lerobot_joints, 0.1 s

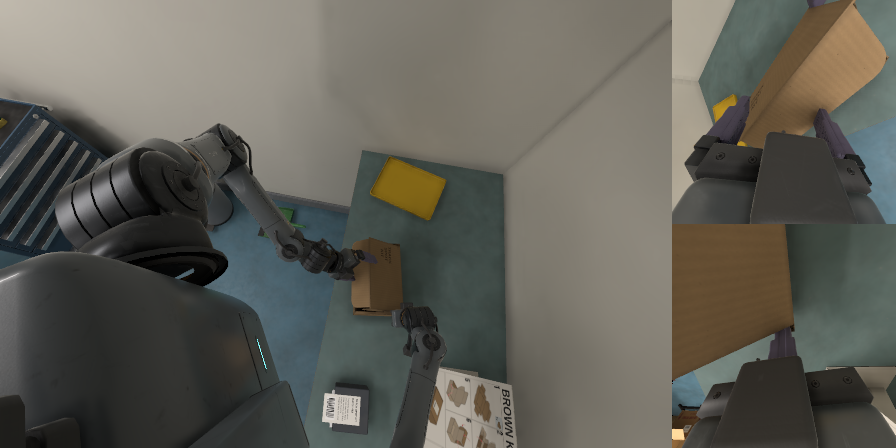R joints 18 0 -45 52 -29 -57 2, 398 -4 895, 3 8 -100, 92 -38 -1, 0. L joints 13 51 -87 101 27 -29 -16, 335 185 984, 63 -27 -73, -77 -13 -62, 94. Torso joints 756. Base. Head 66 69. Camera 182 51 1863, 15 33 -93, 91 -41 0
{"right_j1.pos": 18.3, "right_j2.pos": 0.4, "right_j3.pos": -44.5, "right_j4.pos": 52.0, "right_j5.pos": -29.0, "right_j6.pos": -57.0, "right_j7.pos": 1.7, "right_grip.pos": 0, "left_j1.pos": 12.8, "left_j2.pos": 50.8, "left_j3.pos": -86.5, "left_j4.pos": 100.8, "left_j5.pos": 27.3, "left_j6.pos": -29.2, "left_j7.pos": -16.1, "left_grip.pos": 100, "t1.pos": 755.7, "forward.pos": 0.0, "left.pos": 0.0, "turn_left.pos": 0.0, "pan.pos": 66.1, "tilt.pos": 68.7}

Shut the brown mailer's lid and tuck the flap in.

{"right_j1.pos": 18.7, "right_j2.pos": -0.2, "right_j3.pos": -45.3, "right_j4.pos": 50.1, "right_j5.pos": -27.5, "right_j6.pos": -55.4, "right_j7.pos": 1.3, "right_grip.pos": 0, "left_j1.pos": 15.4, "left_j2.pos": 47.1, "left_j3.pos": -84.2, "left_j4.pos": 95.7, "left_j5.pos": 17.1, "left_j6.pos": -31.8, "left_j7.pos": -10.4, "left_grip.pos": 100, "t1.pos": 754.9, "forward.pos": -0.1, "left.pos": 0.1, "turn_left.pos": 0.0, "pan.pos": 66.0, "tilt.pos": 68.7}
